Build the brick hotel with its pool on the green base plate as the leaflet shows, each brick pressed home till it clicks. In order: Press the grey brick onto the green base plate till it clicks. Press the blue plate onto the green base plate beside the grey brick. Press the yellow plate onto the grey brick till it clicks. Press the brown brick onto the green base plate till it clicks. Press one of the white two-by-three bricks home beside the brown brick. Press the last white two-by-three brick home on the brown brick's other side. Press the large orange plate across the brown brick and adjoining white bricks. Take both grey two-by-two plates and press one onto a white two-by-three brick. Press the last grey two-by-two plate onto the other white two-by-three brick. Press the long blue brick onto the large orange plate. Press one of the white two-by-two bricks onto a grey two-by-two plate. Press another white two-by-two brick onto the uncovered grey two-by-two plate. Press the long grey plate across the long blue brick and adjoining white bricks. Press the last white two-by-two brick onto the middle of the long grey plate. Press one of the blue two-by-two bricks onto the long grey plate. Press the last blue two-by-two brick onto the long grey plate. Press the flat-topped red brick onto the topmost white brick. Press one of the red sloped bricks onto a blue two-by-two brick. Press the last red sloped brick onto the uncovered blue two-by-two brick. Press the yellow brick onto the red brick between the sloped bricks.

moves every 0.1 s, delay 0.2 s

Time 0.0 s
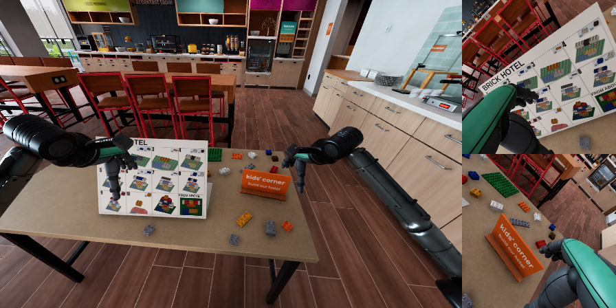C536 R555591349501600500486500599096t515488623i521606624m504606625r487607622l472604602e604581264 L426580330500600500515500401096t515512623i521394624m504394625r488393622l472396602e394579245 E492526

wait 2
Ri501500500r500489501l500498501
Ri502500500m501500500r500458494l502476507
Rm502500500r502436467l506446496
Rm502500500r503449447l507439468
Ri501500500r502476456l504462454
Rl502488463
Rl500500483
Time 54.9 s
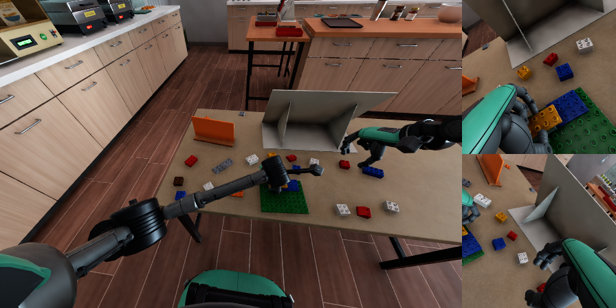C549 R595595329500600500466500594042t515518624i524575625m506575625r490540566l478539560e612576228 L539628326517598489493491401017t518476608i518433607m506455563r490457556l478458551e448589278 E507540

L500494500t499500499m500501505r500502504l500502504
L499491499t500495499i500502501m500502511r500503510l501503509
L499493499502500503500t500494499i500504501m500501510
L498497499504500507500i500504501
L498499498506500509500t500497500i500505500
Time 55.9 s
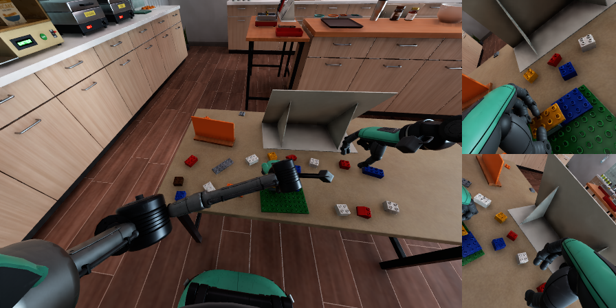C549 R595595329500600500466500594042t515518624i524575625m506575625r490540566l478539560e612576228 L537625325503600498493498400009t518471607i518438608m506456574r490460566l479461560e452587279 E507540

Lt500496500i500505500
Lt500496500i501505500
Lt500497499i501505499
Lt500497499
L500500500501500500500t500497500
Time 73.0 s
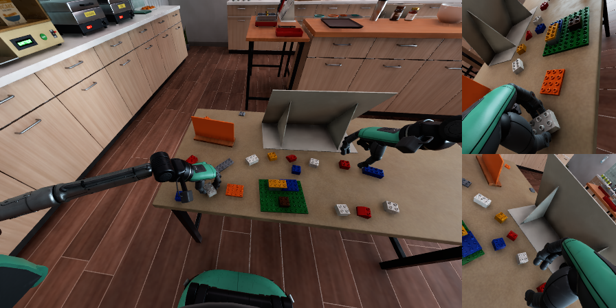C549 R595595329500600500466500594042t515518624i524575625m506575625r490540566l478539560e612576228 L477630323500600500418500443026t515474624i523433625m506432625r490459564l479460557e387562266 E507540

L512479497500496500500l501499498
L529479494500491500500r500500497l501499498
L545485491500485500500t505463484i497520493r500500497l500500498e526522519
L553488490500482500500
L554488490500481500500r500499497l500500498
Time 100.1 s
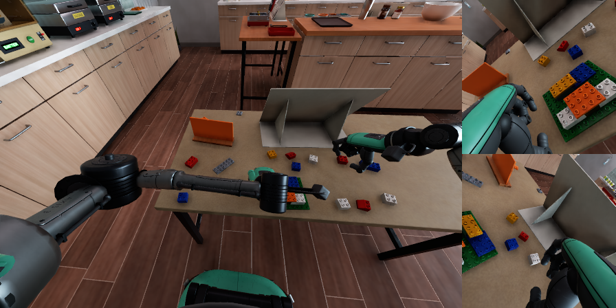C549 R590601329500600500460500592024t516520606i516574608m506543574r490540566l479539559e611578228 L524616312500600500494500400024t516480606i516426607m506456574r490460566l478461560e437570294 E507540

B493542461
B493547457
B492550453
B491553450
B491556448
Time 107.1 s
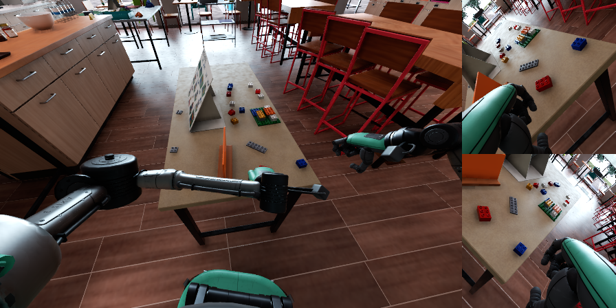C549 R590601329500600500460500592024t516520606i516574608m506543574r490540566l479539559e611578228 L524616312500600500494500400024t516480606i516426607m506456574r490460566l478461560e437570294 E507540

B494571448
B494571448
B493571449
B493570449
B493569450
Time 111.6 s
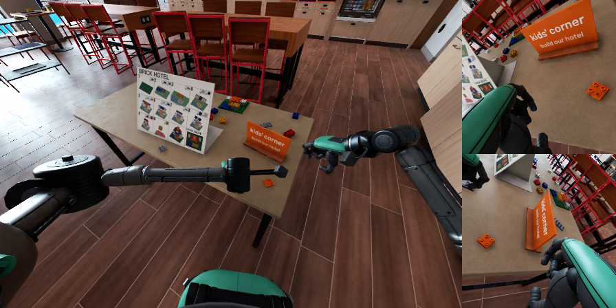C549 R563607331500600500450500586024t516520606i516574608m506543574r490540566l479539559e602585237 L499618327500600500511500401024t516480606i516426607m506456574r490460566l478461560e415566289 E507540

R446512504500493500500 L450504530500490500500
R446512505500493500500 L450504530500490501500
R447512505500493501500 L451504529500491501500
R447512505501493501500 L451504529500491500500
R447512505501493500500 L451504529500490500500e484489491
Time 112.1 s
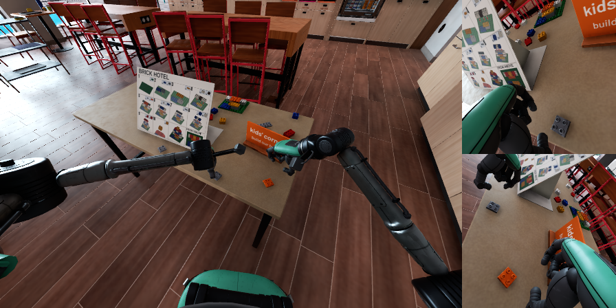C549 R538613334501600500440501580024t516520606i516574608m506543574r490540566l479539559e592590245 L476620340500600500527500404024t516480606i516426607m506456574r490460566l478461560e403562284 E507540

R446512505501493500500 L451505529501490500500e487490493
R446512505500494500500 L451504529501490500500e489492494
R447512504500494500500 L450504529500491501500e492495495
R447511504501493501500e475494520 L451503529500491501500e495495497
R449511504501493501500e476491520 L451504529501490500500
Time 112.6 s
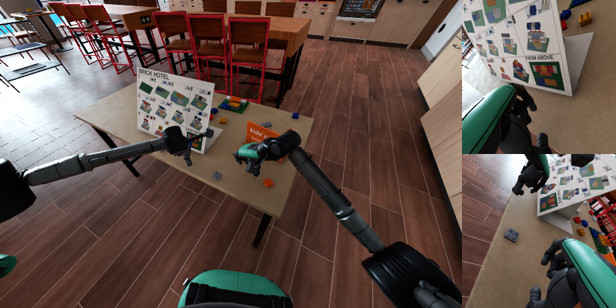C549 R510620337501600499430501572024t516520606i516574608m506543574r490540566l479539559e576592255 L450623355500600500543500410024t516480606i516426607m506456574r490460566l478461560e395557279 E507540

R457510504501494500500e475493516 L451504529501490500500
R465508503501496500500 L452504529500491500500
R480505502501498501500 L458503525500492500500
L466502520501493501500
L480501511501496501500
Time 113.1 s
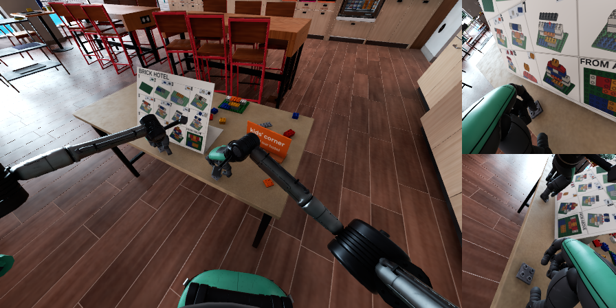C549 R486625339501600500423501564024t516520606i516574608m506543574r490540566l479539559e562589264 L424625371501600499557499418024t516480606i516426607m506456574r490460566l478461560e394555279 E507540

R501499500 L494500504
hold
hold
hold
hold
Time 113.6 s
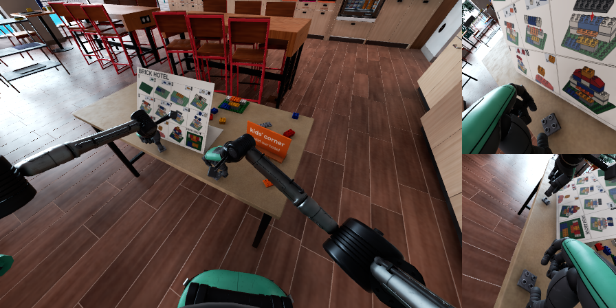C549 R484626339500600501423500563024t516520606i516574608m506543574r490540566l479539559e561589264 L414626376500600500563500422024t516480606i516426607m506456574r490460566l478461560e396556281 E507540

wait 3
L500511502
L500522503
L500525502
L500519501t500498500i500502500
L500511500t501493500i501508500
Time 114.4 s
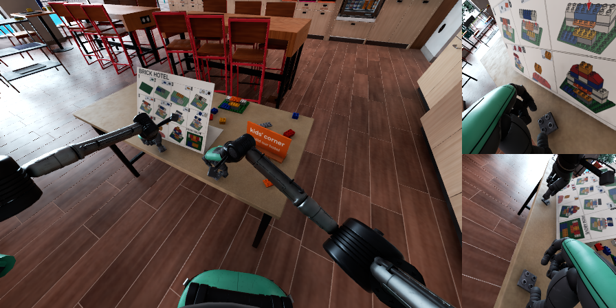C549 R484626339500600501423500563024t516520606i516574608m506543574r490540566l479539559e561589264 L414630377500600500563500422024t516480606i516426607m506456574r490460566l478461560e398558281 E507540

Lt501495500i500501500
Lt500498499i500502500m500500499r500499498l501500499
L500502500t500497499i500503499m500500497r500500497l501500497
Lt500496499i501505499
Li501505499m500500497r500500497l501500497
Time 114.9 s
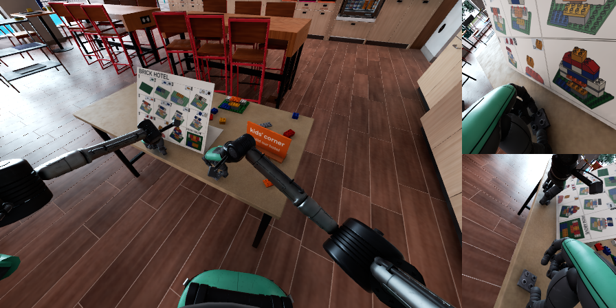C549 R484626339500600501423500563024t516520606i516574608m506543574r490540566l479539559e560589264 L414635377500600500563500422017t517475606i517430607m506456574r490460566l479461560e399560282 E507540

Lt501495499i501505499m500500497r500500497l501500497
Lm500500497r500500497
Lm500500497r500500497l500500498
Lt501495499m500500497r500499497l500500498
R500501500
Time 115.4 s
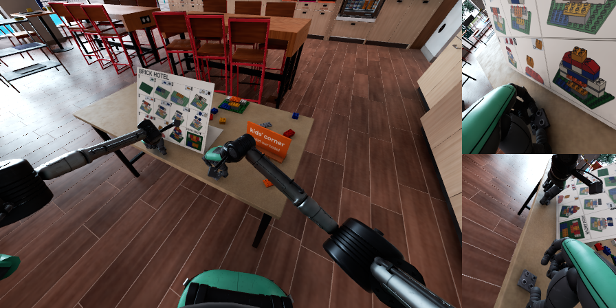C549 R484626339500600501423500563024t516520606i516574608m506543574r490540566l479539559e560589264 L414636377500600500563500422015t517474606i518432606m506456569r490460561l479461555e400560282 E507540

R500507501 Lm500500497r500499498l500499498
R501514501499500500500
R501519501
R501520500 Lm500499498r500499499l500499499
R500516500
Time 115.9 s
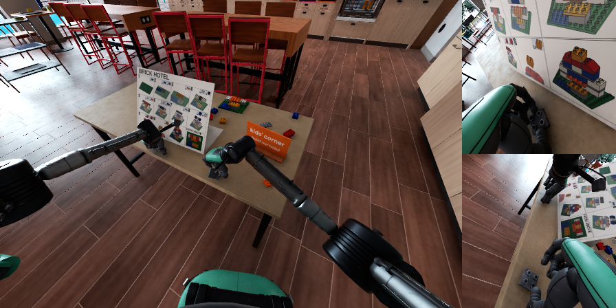C549 R484629339500600500423500563024t516520606i516574608m506543574r490540566l479539559e560590264 L414636377500600500563500422015t517474606i518431606m506456565r490459558l479460552e400560282 E507540

R500511500t500502500i500497500
R500506500t501507500i501492500 Lr499499499l500499499
R500503500t501505500i500499500
Rt500503499i500497499m500500499r500500499l500500499
Rt500503499i500496499m500500497r500500497l500500497
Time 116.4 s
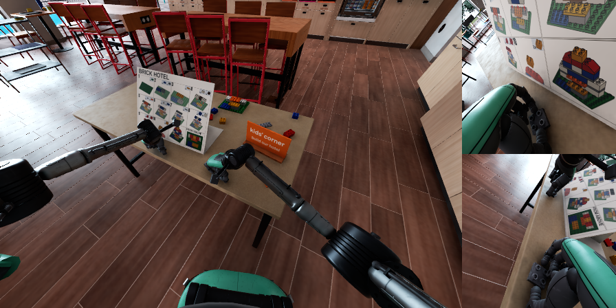C549 R484636339500600500423500563020t516522606i517571607m506543574r490540566l479539559e559591263 L414636377500600500563500422016t517474606i518431606m506455563r490458557l478459551e400560282 E507540

Rt500504498i501494498
Rt501505499i501495499m500500497r500500497l501500497
Rt501506499i501495499m500500497r500500497l501501498
Rm500500497l501501498
Ri501494499m500500497r500500497l500500498
Rm501500497l500500498
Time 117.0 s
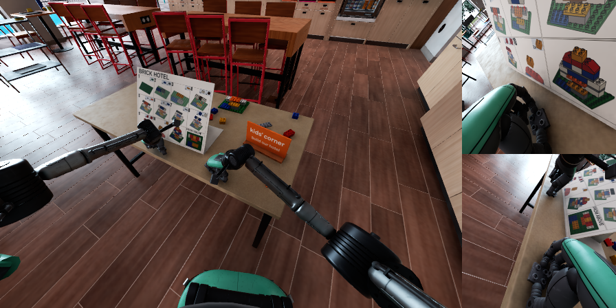C549 R484636339500600500423500563015t517526606i517568607m506543570r491540562l479539556e559591263 L414636377500600500562500422016t517474606i518431606m506455563r490458556l478458551e400560282 E507540

R500500500m501500497r499500497l500500498 L501499499
R503493500500501500500 L505491498
R509485499500503500500m500500497r499501498l500501499 L510480497e495490500
R522479496500507500500 L524470493t500494498i500506499r500499500
R535478493500512500500e530502490 L537465488
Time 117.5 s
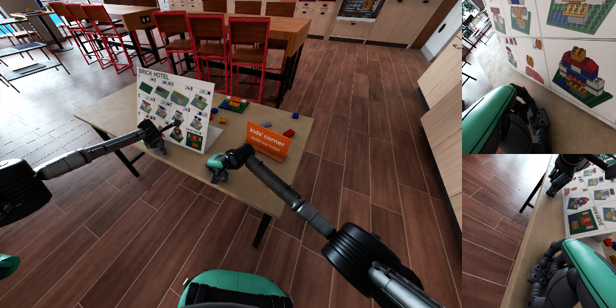C549 R484635339500600500423500564015t517526607i518568608m507543566r490540558l479540553e560591262 L415634377500600500563500422016t517474606i518432607m506455563r490458556l478458551e399560282 E507540

R543479492500514500500m500501499r500502499l500501499e535502488 L543464486
R545478492500514500500 L544464486
R544477492499515500500 L544464486
R544478492499515500500 L544464486
R542479493499514499500 L544464486e514493514
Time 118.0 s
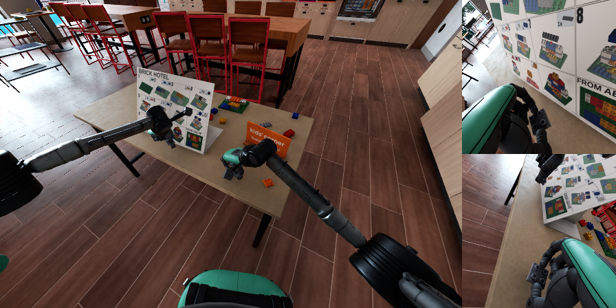C549 R502624336500600501437499578015t517526607i518568608m507544563r490542556l478541551e574592257 L433617371500600501563501422015t517474606i517432608m506455563r490457556l478458551e398555283 E507540

R539480493499513499500 L545464486e517492516
R532483495499510500500 L545464486e519493517
R524488496499507500500 L544465486e523494518
R513494498500504499500 L544464487e525493518
R505497499500502499500 L544464487e528491518
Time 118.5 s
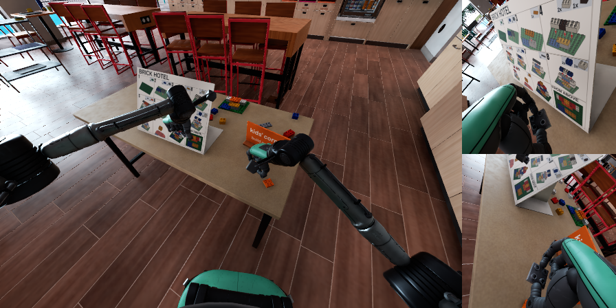C549 R523613333500600500457500590015t517526607i518568608m507544563r490542556l478542551e586591249 L456599364500600501563500422015t517474606i517432608m506455563r490457556l478458551e405552290 E507540

L543465486e531489518
L542466487e532488516
L537471488e528483514
L528477491e521478511
R499500500 L515487495e511483507
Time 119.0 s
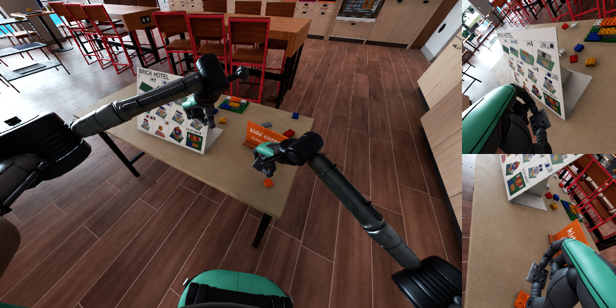C549 R526612332500600500461500592015t517526607i518568608m507544563r490542556l478542551e588591248 L478581357500600500563500422015t517474606i517432608m506455563r490457556l478458551e419547299 E507540

L505495498500499500500
hold
L500499500500500500500
R500499500 L500498500
R500494500e499495499 L500493500e503507497
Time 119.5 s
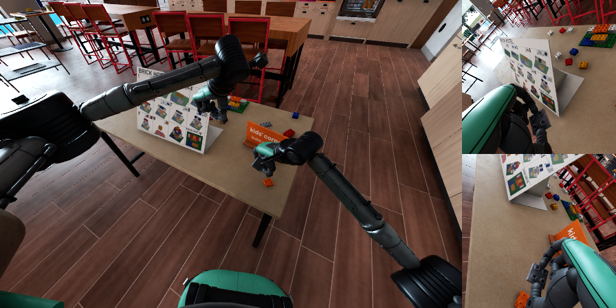C549 R526612332500600500461500592015t517526607i518568608m507544563r490542556l478542551e587591248 L486574354500600500563500423016t517474606i517432608m506455563r490457556l478458551e425541302 E507540

R500485500e497486497 L500484500e507508494
R500476500501500500500e496478496 L500477499501500500500e507497492
R500472499e495476496 L500473498501500500500e506487492
R500474499e495476497 L500474498e505485493
R500478500e496477497 L500477500i501507497e506485493
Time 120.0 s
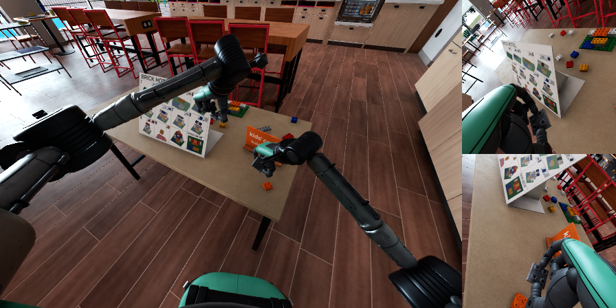C548 R526611334500600501461500592015t517526607i518568608m507544563r490542556l478542551e587591250 L486573357500600500563500422016t517474606i517432608m506455563r490457556l478458551e427547302 E507540

R500481500e496478496 L500481501e505486493
R500484500e496479495 L500485501e505487493
R500490500e496481494 L500490500e504488493
R500497499499500500500e497490496 L500497500500500500500
hold
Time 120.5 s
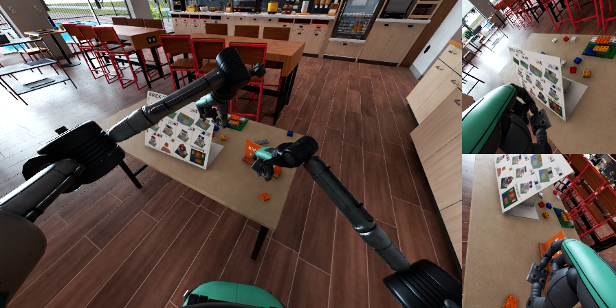C545 R527613339500600501461500592015t517526607i518568608m507544563r490542556l478542551e585592253 L487575362500600500563500422016t517474606i517432607m506455563r490457556l478458551e431552303 E507540

hold
hold
hold
hold
B500497502
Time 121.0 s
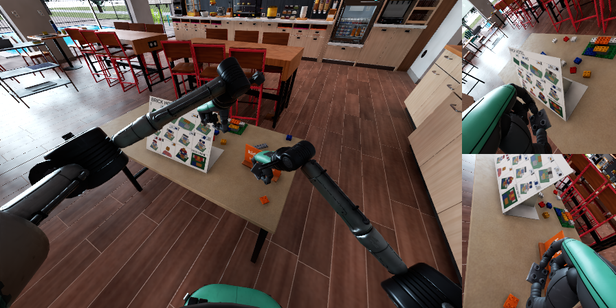C545 R527615340500600499461501592015t517526607i518568608m507544563r490542556l478542551e584593253 L487578363500600500563500422016t517474606i517432607m506455563r490457556l478458551e431554303 E507540

B501494505
B502490508
B502486510
B502482513
B503479516
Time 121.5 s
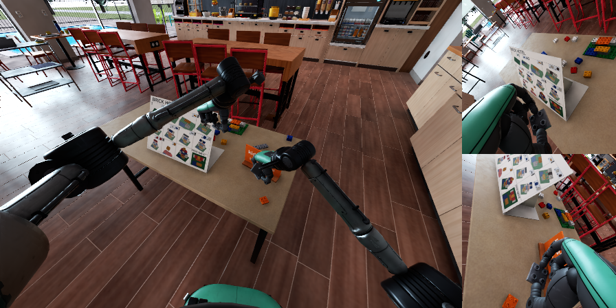C545 R527615340500600500461500592015t517526607i518568608m507544563r490542556l478542551e585593253 L487578363500600500563500422016t517474606i517432607m506455563r490457556l478458551e432554304 E507540

R501499500 B504475519
B505471521
B505468524
B506464527
B506461529
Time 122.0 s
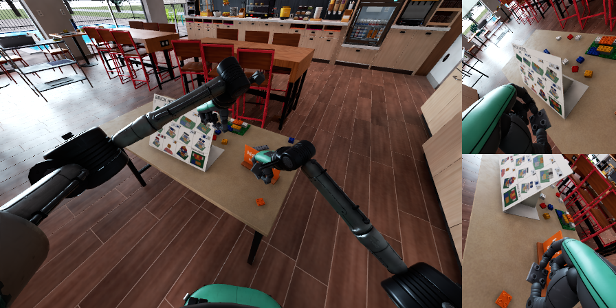C545 R527615340500600500461500592015t517526607i518568608m507544563r490542556l478542551e585593253 L487578363500600500563500422016t517474606i517432607m506455563r490457556l478458551e432554304 E507540

B507458531
B507455534
B508451537
B509449538
B510446540
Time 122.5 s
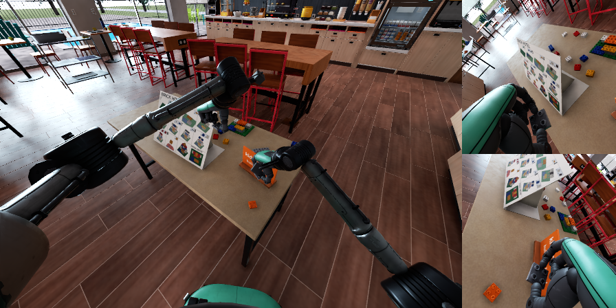C545 R527615340500600500461500592015t517526607i518568608m507544563r490542556l478542551e585593253 L487578363500600500563500422016t517474606i517432607m506455563r490457556l478458551e432554304 E507540

B510443542
B510441544
B511439546
B512437548
B512435549
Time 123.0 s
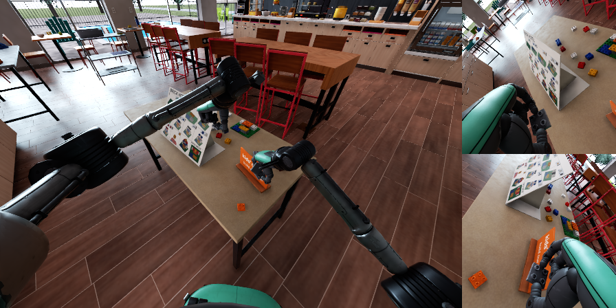C545 R527615340500600500461500592015t517526607i518568608m507544563r490542556l478542551e584593253 L487578363500600500563500422016t517474606i517432607m506455563r490457556l478458551e431554303 E507540

B512433550
B513431552
B513430553
B513429553
B513428554
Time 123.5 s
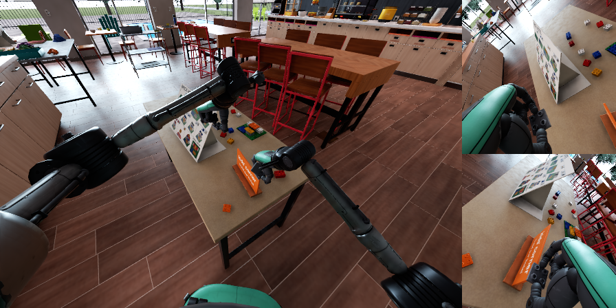C545 R527615340500600500461500592015t517526607i518568608m507544563r490542556l478542551e585593254 L487578363500600500563500422016t517474606i517432607m506455563r490457556l478458551e431554304 E507540

B514427555
B514426556
B514425556
B514425556
B514426556
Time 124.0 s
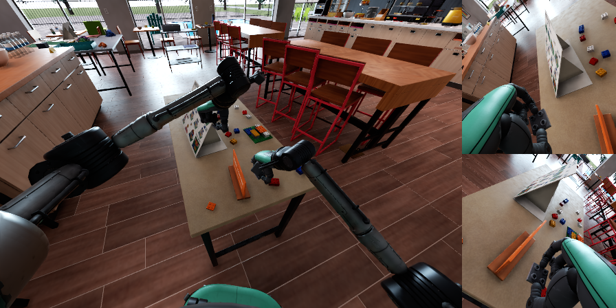C545 R527615340500600500461500592015t517526607i518568608m507544563r490542556l478542551e584593254 L487578363500600500563500422016t517474606i517432607m506455563r490457556l478458551e431554304 E507540

B514426556
B514426555
B514426555
B514427555
B513428554
